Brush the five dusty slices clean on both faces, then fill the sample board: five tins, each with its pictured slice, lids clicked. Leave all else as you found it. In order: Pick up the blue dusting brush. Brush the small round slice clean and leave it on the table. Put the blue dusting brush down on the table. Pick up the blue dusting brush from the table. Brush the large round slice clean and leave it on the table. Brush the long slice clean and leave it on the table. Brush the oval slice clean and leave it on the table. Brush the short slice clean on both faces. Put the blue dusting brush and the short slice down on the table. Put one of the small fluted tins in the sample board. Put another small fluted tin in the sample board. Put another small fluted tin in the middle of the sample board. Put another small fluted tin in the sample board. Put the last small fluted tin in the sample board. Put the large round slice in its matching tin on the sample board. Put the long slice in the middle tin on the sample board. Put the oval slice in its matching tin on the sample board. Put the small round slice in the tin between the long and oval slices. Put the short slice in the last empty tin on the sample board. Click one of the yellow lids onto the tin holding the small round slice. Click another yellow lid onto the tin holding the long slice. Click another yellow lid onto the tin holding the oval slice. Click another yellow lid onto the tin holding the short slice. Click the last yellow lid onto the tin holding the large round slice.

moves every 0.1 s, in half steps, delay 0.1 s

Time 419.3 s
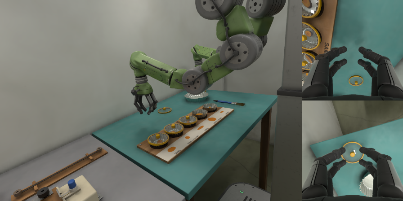C518 R590589590508600504548499412033t518475647i518525646m482525646r482475646e612529515 L484581457500600500414500552028t519522647i518478646m482478646r482522646e541539410

R502550498
R500528498
R500512498
R500506496
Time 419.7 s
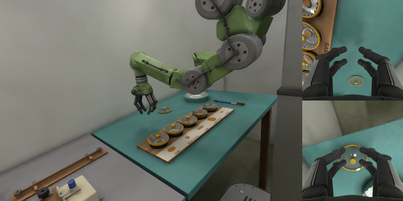C518 R591599590508600504548499412033t518475647i518525646m482525646r482475646e612532515 L484581457500600500414500552028t519522647i518478646m482478646r482522646e541539410

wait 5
R502498498
hold
hold
hold
Rt500506500i500495500m500495500r500505500
R502500498t500512500i500489500m500489500r500511500
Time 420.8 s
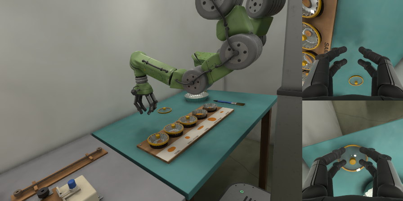C518 R591599590508600504548500412033t518475647i518525646m482525646r482475646e612532515 L484581457500600500414500552028t519522647i518478646m482478646r482522646e541539410

Rt500513500i500488500m500488500r500512500
R502498496t500506500i500490500m500490500r500511500
R500498496t500503500i500495500m500495500r500505500
Rt500502499i500498499m500497499r500503499
